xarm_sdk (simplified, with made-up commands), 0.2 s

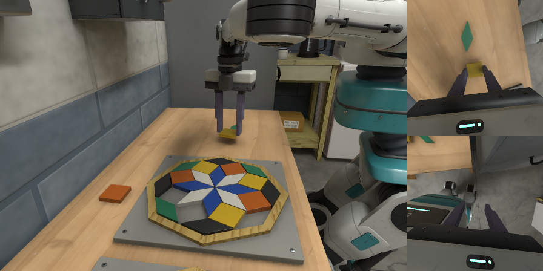R 180 -181 280, 0 0 -100, 0 -100 0, 60. L 410 212 39, 0 0 -100, -100 1 0, 45. Base. Camera 197 865 310, 38 -84 -39, -92 -40 -2
right.set_servo_cartesian([179.7, -180.5, 280.2, -180.0, 0.0, 0.0])
right.set_gripper_position(399)
left.set_servo_cartesian([409.5, 212.1, 39.2, 179.9, -0.1, -90.5])
left.set_gripper_position(302)
base.move(0.0, 0.0, 0.0)

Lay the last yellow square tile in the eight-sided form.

right.set_servo_cartesian([179.6, -180.2, 280.3, -180.0, 0.0, 0.0])
left.set_servo_cartesian([410.6, 246.5, 59.2, 179.9, -0.1, -91.5])
left.set_gripper_position(283)
base.move(0.0, 0.1, 0.0)
